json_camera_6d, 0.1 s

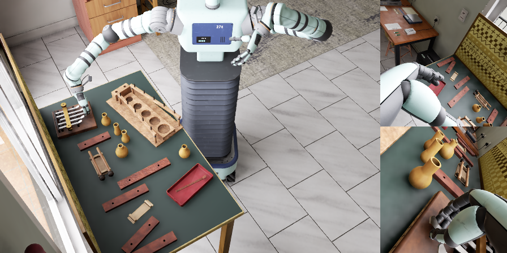R -532 -78 1974, 0 64 77, 37 72 -59, 10, tips 13 27 105, 18 50 105, 4 49 106. L 161 -286 1444, -85 19 49, -7 -96 25, 81, tips 13 10 103, 18 -89 104, 3 -89 105. Base. Camera 1535, -1 -62 -78
{"right": {"position": [-0.532, -0.078, 1.974], "rotation": [0.930, -0.284, 0.231, 0.366, 0.716, -0.594], "gripper": 0.010, "thumb": [0.013, 0.027, 0.105], "index": [0.018, 0.050, 0.105], "middle": [0.004, 0.049, 0.106]}, "left": {"position": [0.161, -0.286, 1.444], "rotation": [-0.523, -0.184, -0.832, -0.065, -0.965, 0.254], "gripper": 0.081, "thumb": [0.013, 0.010, 0.103], "index": [0.018, -0.089, 0.104], "middle": [0.003, -0.089, 0.105]}, "base": [0.000, 0.000, 0.000]}

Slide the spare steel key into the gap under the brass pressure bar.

{"right": {"position": [-0.532, -0.078, 1.974], "rotation": [0.931, -0.284, 0.230, 0.366, 0.716, -0.594], "gripper": 0.019, "thumb": [0.013, 0.022, 0.105], "index": [0.018, 0.056, 0.105], "middle": [0.004, 0.056, 0.106]}, "left": {"position": [0.161, -0.286, 1.444], "rotation": [-0.523, -0.184, -0.832, -0.065, -0.965, 0.254], "gripper": 0.081, "thumb": [0.013, 0.010, 0.103], "index": [0.018, -0.089, 0.104], "middle": [0.003, -0.089, 0.105]}, "base": [0.000, 0.000, 0.000]}
